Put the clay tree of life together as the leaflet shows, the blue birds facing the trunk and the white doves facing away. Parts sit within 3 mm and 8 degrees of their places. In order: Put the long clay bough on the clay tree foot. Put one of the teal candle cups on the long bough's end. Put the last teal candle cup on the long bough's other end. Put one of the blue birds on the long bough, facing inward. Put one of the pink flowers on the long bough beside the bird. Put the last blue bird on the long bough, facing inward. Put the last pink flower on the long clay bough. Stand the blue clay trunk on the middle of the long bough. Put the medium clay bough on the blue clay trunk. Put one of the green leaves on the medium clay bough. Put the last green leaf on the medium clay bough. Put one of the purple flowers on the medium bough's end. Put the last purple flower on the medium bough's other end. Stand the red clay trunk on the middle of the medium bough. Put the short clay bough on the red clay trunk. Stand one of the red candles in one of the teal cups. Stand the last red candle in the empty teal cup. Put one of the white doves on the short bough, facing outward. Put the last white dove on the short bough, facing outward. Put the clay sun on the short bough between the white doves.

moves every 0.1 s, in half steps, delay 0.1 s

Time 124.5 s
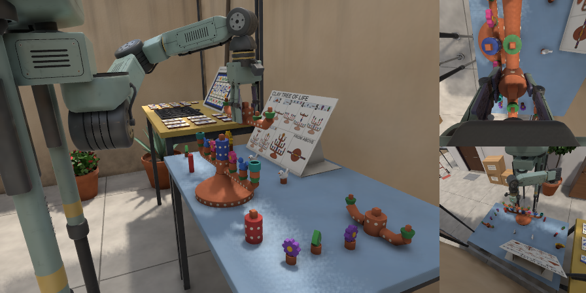C517 R515537453502600500591498541044e431495484

R425508528499498502500
R453524518
R483532507
R501522502
hold
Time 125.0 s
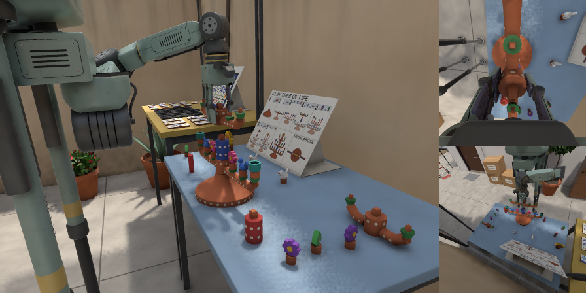C517 R500540459501600500591499542044e415501483

hold
hold
R499510498
R499522496499500498500
R498526499
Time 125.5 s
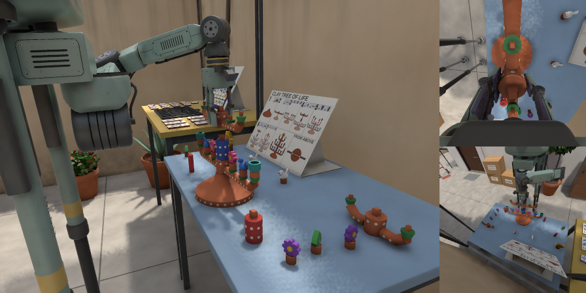C517 R500542459501600500591499542044e415502484

R498520501
R500516500
R500512500
R500514500
R500516500
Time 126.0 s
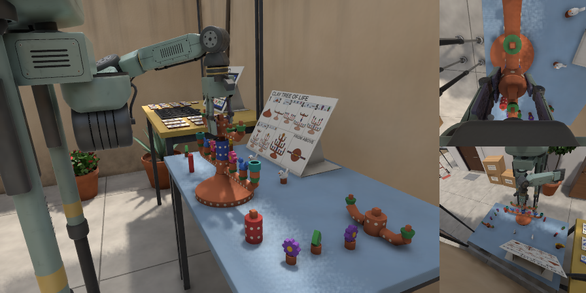C517 R500547459502600500591499542044e414505484

R500514500
R499510498
R499506498
R500500500
hold
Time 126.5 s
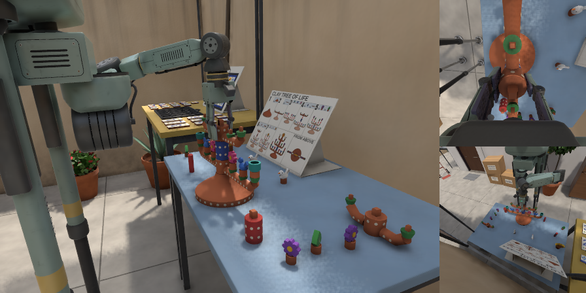C517 R500551458502600500591498542044e414507485

hold
R500500500500500500517
hold
hold
hold
hold
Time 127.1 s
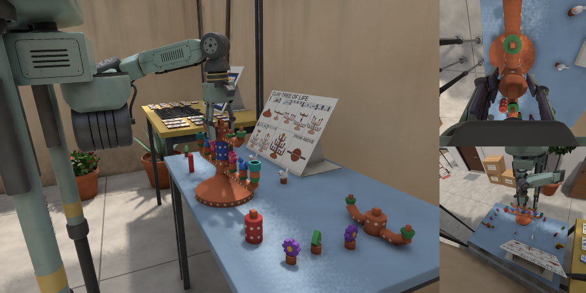C517 R500551459502600500591499542058e414507485

hold
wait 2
R500480500
R500456500
R500428500
R502414506500500500467
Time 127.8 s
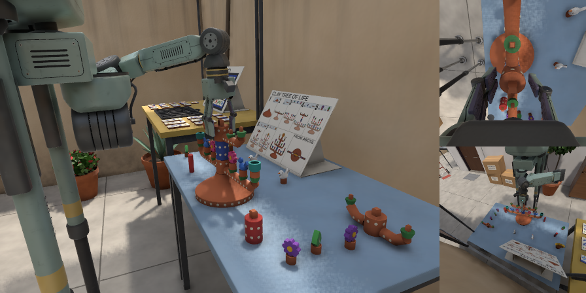C517 R500547459502600500591498542062e414505484

R510424533501502502500
R517450564502502501500e515478496
R521488588505502503500
R520518598507504504500e512506505
R513536602507506504500e499492496
